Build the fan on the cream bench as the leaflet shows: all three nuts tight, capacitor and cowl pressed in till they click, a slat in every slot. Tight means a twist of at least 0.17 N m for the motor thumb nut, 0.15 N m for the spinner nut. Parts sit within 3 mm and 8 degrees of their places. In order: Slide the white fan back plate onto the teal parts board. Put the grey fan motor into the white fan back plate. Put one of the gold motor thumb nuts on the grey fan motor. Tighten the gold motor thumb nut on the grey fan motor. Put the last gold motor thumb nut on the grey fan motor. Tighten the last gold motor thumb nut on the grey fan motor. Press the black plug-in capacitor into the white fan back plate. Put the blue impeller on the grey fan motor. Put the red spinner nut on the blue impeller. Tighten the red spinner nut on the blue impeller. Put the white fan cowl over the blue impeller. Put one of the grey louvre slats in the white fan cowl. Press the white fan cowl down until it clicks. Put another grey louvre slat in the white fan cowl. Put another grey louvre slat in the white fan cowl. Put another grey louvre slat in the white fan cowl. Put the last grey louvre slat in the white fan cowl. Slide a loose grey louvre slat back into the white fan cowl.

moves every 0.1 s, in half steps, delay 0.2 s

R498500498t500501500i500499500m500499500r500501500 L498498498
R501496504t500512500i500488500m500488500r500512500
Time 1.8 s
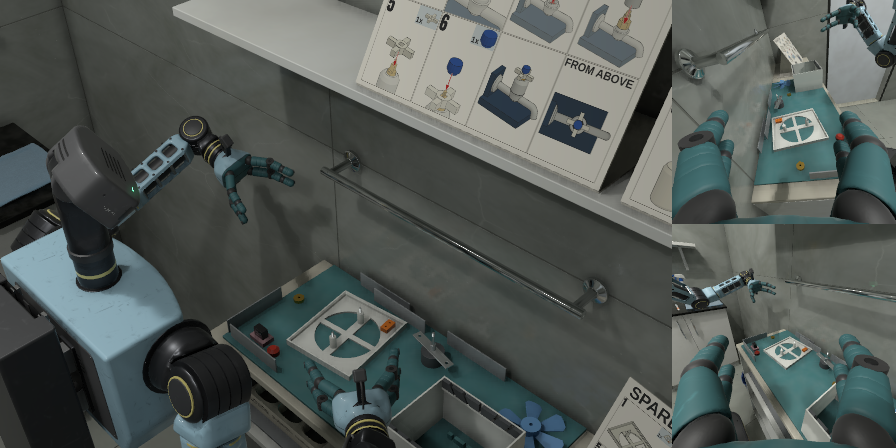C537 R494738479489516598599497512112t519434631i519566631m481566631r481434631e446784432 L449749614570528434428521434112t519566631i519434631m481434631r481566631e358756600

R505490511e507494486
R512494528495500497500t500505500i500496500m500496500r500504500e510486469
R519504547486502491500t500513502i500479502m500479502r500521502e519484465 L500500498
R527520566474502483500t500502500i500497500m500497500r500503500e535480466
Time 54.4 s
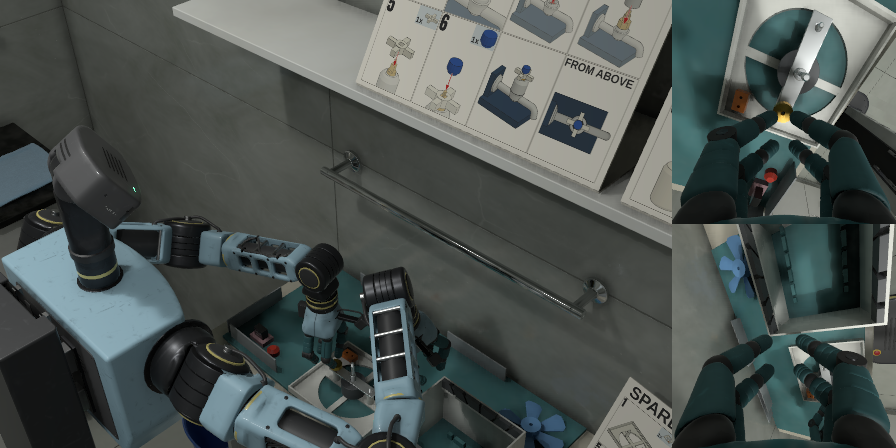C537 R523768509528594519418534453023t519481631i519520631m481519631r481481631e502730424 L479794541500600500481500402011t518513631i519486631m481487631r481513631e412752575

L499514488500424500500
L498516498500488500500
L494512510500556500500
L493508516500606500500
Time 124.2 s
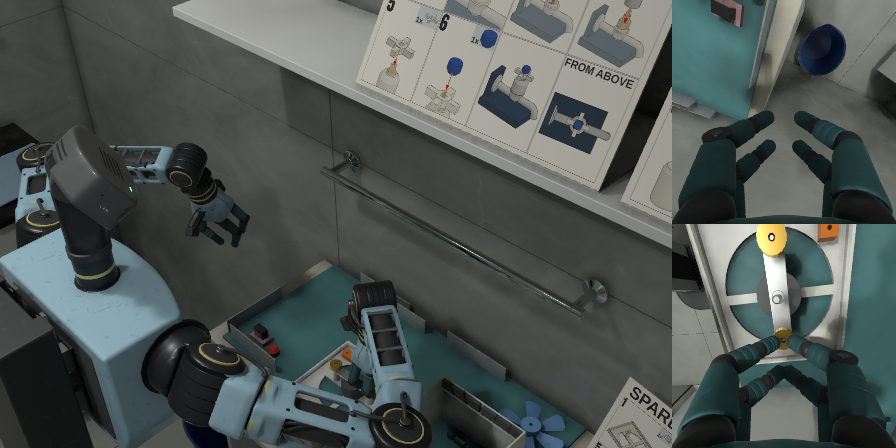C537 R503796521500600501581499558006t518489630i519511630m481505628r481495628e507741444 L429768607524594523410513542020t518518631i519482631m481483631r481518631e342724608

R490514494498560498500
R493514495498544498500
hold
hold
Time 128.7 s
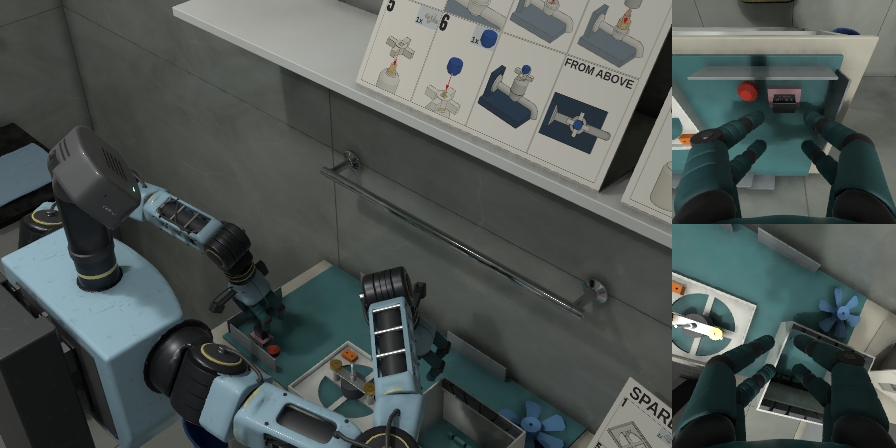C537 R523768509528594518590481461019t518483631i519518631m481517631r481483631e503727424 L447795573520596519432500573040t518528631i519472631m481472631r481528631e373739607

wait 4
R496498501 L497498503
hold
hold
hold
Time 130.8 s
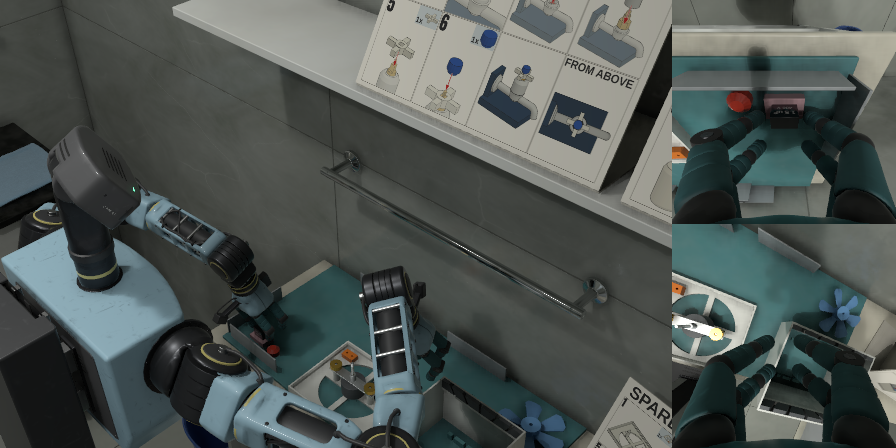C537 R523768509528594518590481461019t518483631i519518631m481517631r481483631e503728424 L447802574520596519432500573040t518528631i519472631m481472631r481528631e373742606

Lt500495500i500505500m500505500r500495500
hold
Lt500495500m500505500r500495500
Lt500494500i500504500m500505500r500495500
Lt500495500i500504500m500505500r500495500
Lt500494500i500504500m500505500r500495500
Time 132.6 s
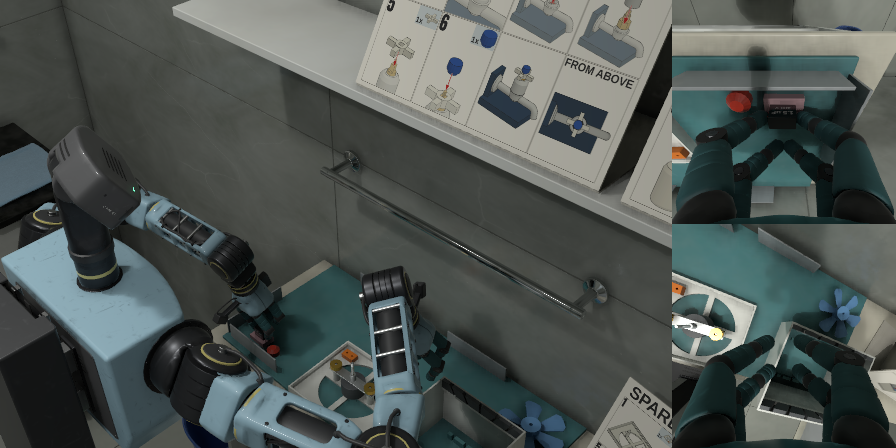C537 R523768509528594518590481461019t518483631i519518631m481517631r481483631e503728424 L447802574520596519432500573027t518520631i519477631m481493631r481507631e373742606

Lt500485494i500523490m500521487r500479487
Li500523491
hold
hold
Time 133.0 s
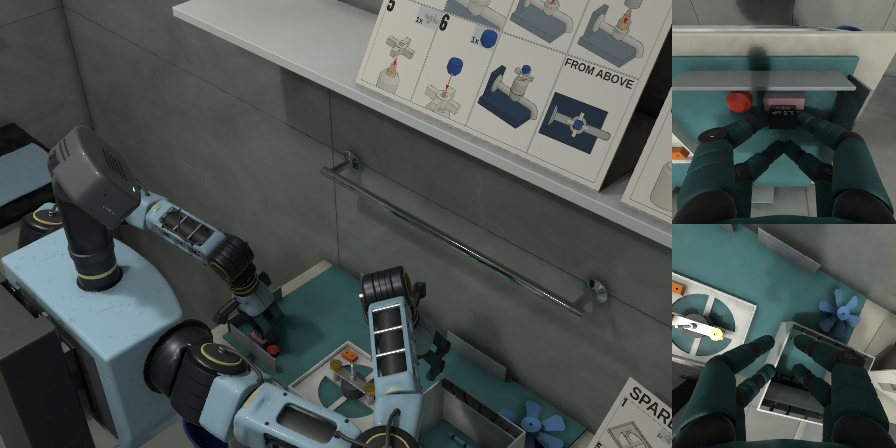C537 R523768509528594518590481461019t518483631i519518631m481517631r481483631e503728424 L447802574520596519432500573022t518518630i519479630m481495630r481505630e373742606

L500488498
L505474497
L522464489
L543462480500498500500
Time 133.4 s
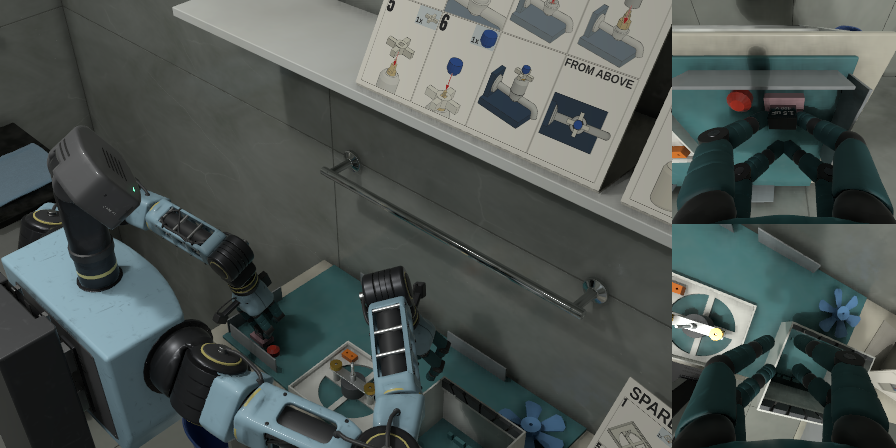C537 R523768509528594518590481461019t518483631i519518631m481517631r481483631e503728424 L448801574520596519432500573022t518518630i519479630m481495630r481505630e373741606

L573478468e583494478
L599492458500496500500
L620498449
L631492444500496500500
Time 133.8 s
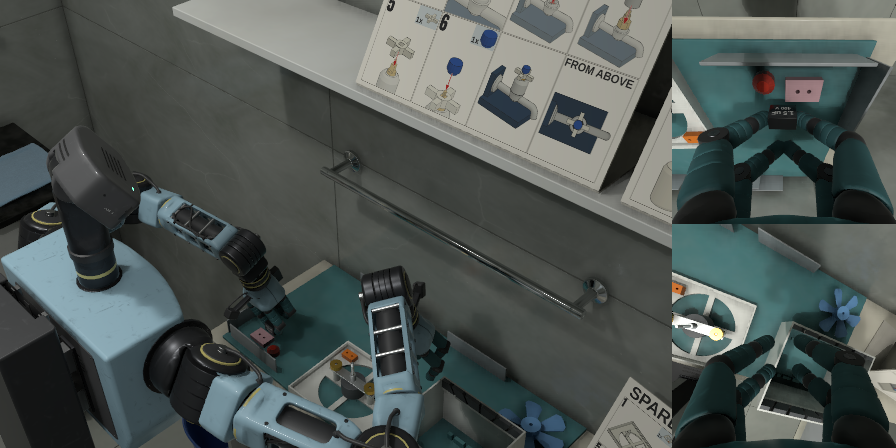C537 R523768509528594518590481461019t518483631i519518631m481517631r481483631e503728424 L458797570520596519431499573022t518518630i519479630m481495630r481505630e385740603

L630484447500496498500
L622480450502496498500
L606484460
L590492470
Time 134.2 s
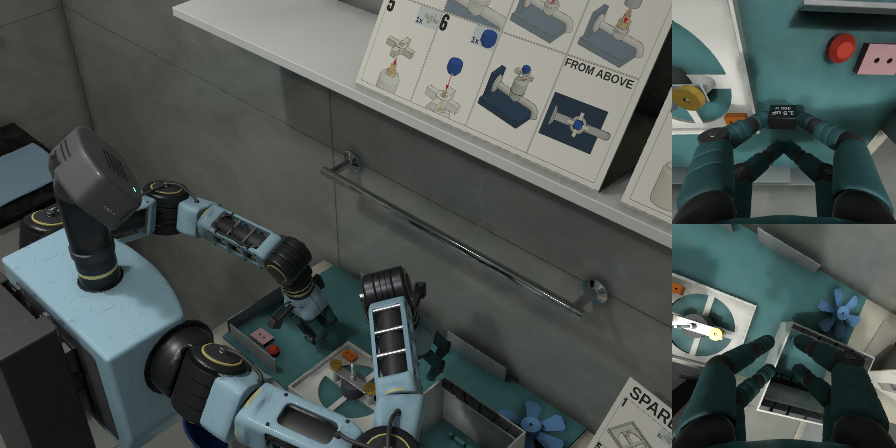C537 R523768509528594518590481460019t518483631i519518631m481517631r481483631e503728424 L479795562518596520430499571022t518518630i519479630m481495630r481505630e405740591

L563504480
L539512489
L518512496
hold
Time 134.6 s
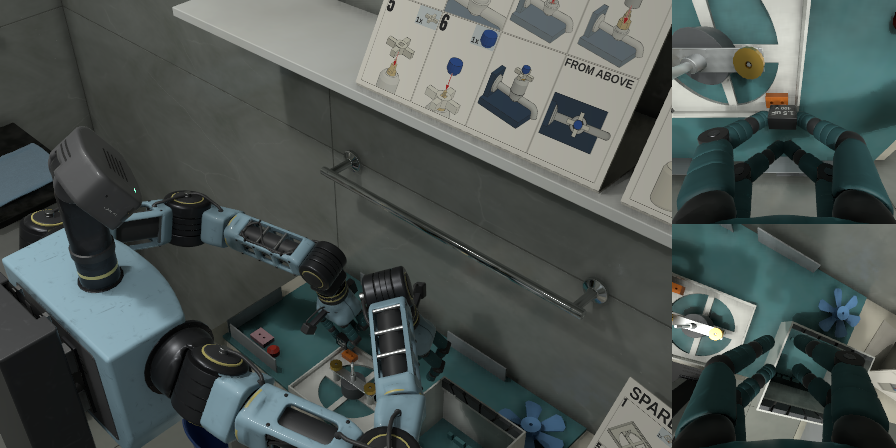C537 R523768509528594518590481460019t518483631i519518631m481517631r481483631e503728424 L492795557518596521429498571022t518518630i519479630m481495630r481505630e414739582

hold
L498500500500500498500
hold
hold
L498500500
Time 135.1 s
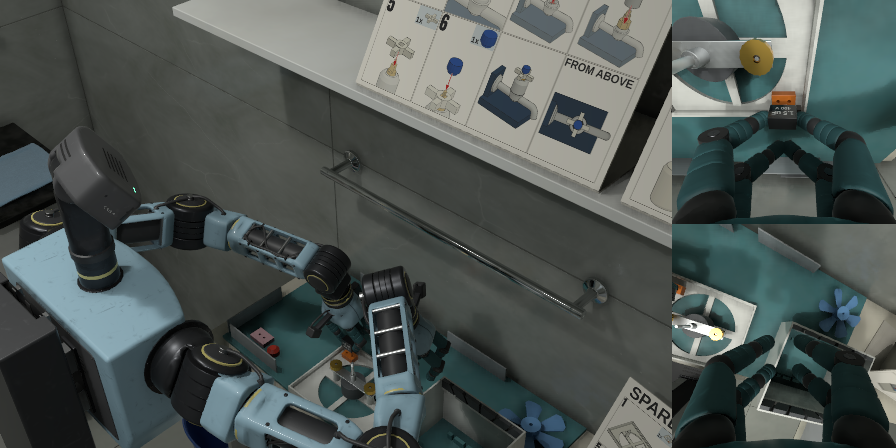C537 R523768509528594518590481461019t518483631i519518631m481517631r481483631e503728424 L493796557519596521429499571022t518518630i519479630m481495630r481505630e414740581

L496502501498496498500
L497506503
L497510503
L496512501
L496514501
L496512501
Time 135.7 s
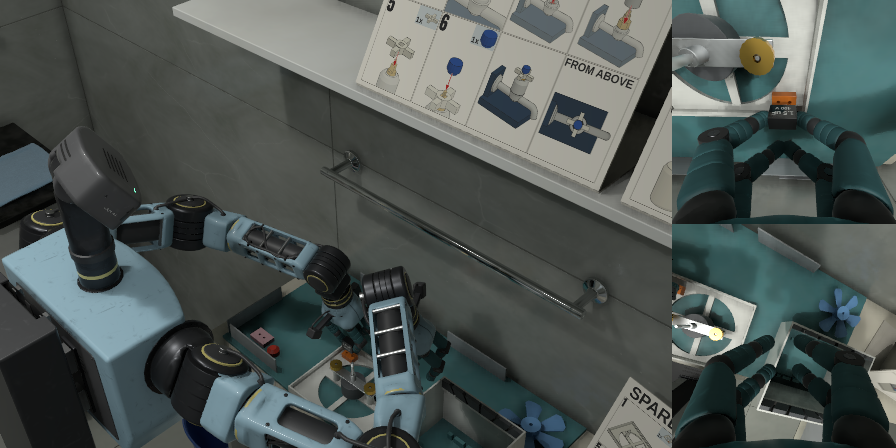C537 R523768509528594518590481461019t518483631i519518631m481517631r481483631e503728424 L493798558519596520428500569022t518518630i519479630m481495630r481505630e414741581

L498512500
L498510500
L498510500
hold
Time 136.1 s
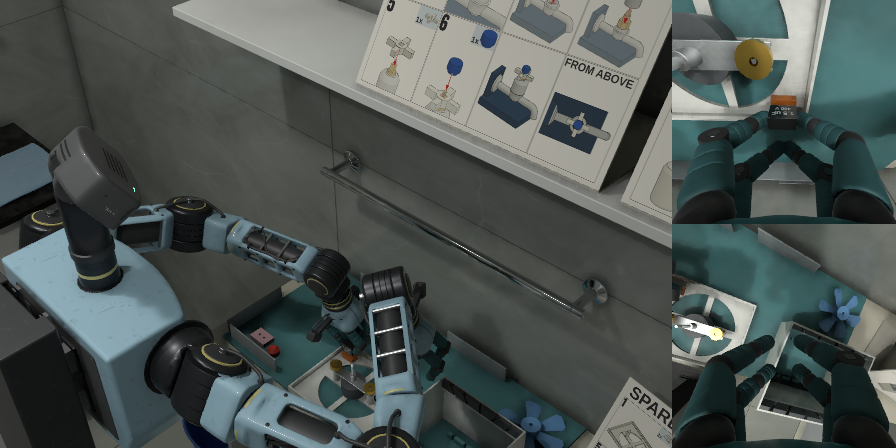C537 R523768509528594518590481461019t518483631i519518631m481517631r481483631e503728424 L493799558519596520428500569022t518518630i519479630m481495630r481505630e414741581

hold
L498498500
hold
hold
hold
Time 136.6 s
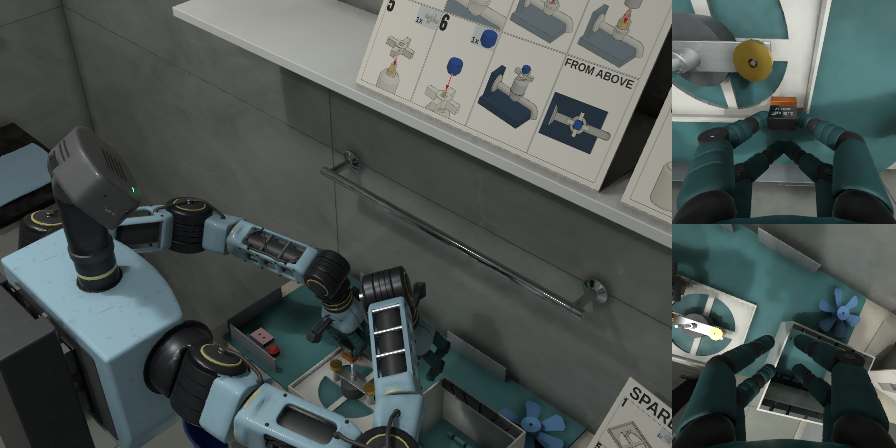C537 R523768509528594518590481461019t518483631i519518631m481517631r481483631e503728424 L493800558519596520428500569022t518517630i519479630m481495630r481505630e414742581

hold
hold
L496504501t501482493i500529487m500525484r500475484
L496508501498500498500t501473486i500542474m500537469r500463469
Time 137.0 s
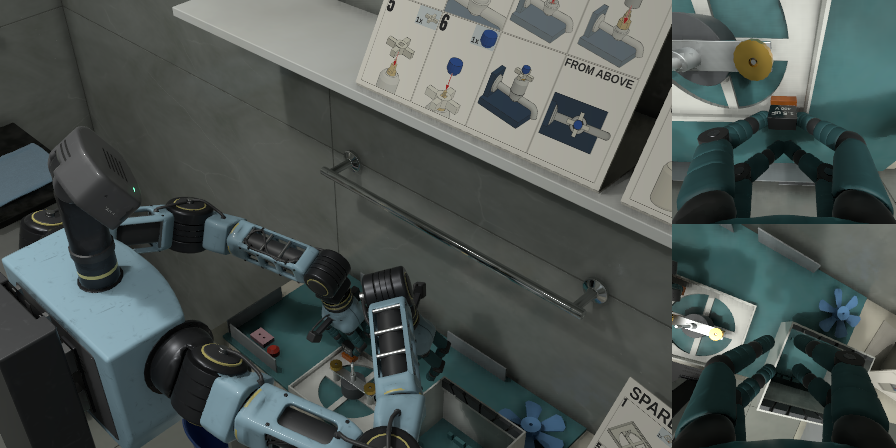C537 R523768509528594518590481461019t518483631i519518631m481517631r481483631e503728424 L493800558519596520428500569022t518517630i519479630m481495630r481505630e414742581

L496512501t500469482i500546467m500541462r500459462
L497516503498498498500t500469482i500546466m500541461
L497518503498498498500r500460461
L497520503498498498500i500547466
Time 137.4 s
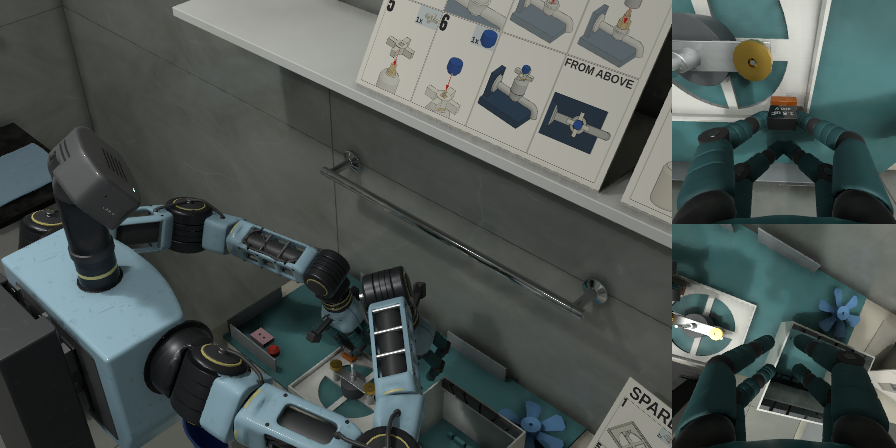C537 R523768509528594518590481461019t518483631i519518631m481517631r481483631e503728424 L493800558520596519428501570021t518516629i519480630m481496630r481505630e413742581

L497522503498500498500
L498522502498500498500
L498516502
hold
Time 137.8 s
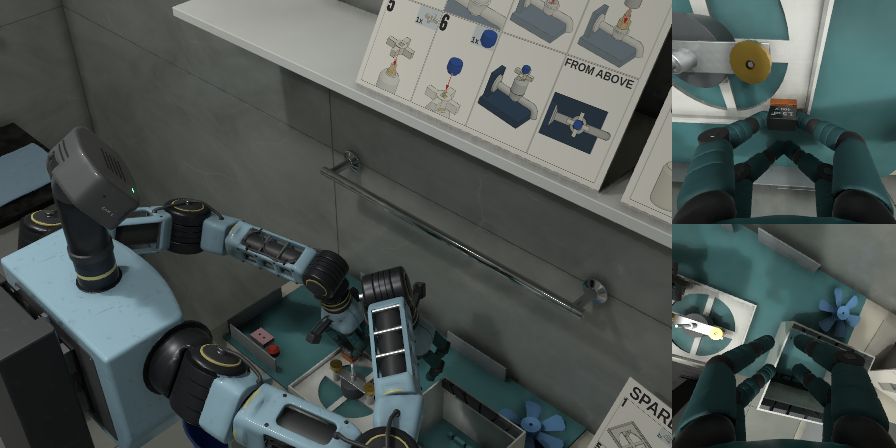C537 R523768509528594518590481461019t518483631i519518631m481517631r481483631e503728424 L493802558521596517428503569021t518516629i519480630m481496630r481505630e412743582

hold
hold
L498506500t500483493i500527488m500524484r500476484
L498498500t500499500i500499500m500501500r500501500
L498496500t500502500i500498500m500498500r500502500
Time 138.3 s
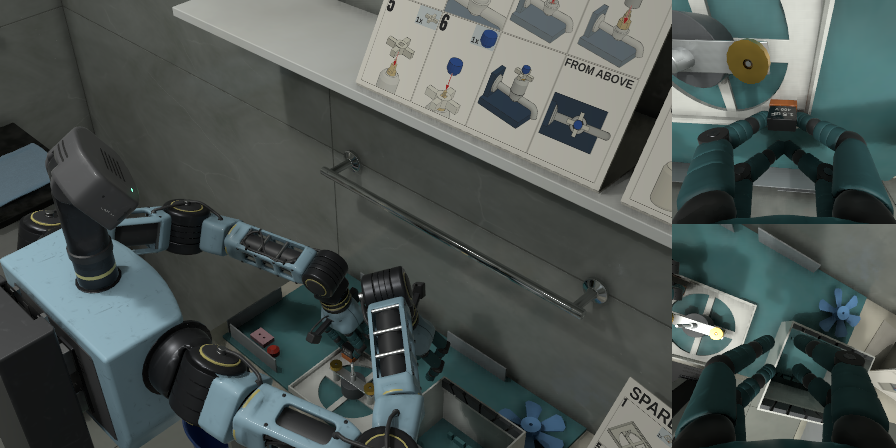C537 R523768509528594518590481461019t518483631i519518631m481517631r481483631e503728424 L493802558521596516428504569021t518516629i519480630m481496630r481505630e412743582

Lt500504500i500496500m500496500r500503500
Lt500509500i500492500m500486500r500513500
Lt501511501i500491500m500483500r500517500
Lt501506502i500497501m500485501r500515501
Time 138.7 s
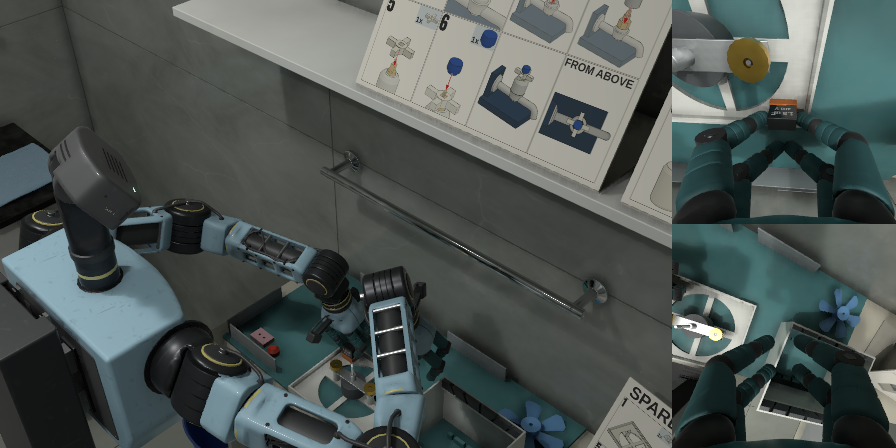C537 R523768509528594518590481461019t518483631i519518631m481517631r481483631e503728424 L493802558521596517428504569029t518520629i519476630m481492630r481508630e412743582

L496498501t500500501i500503500
Li500504500
Lt500498500i500503500m500498500r500502500
R498492500500502500500t500488500i500512500m500513500r500488500 L496492501
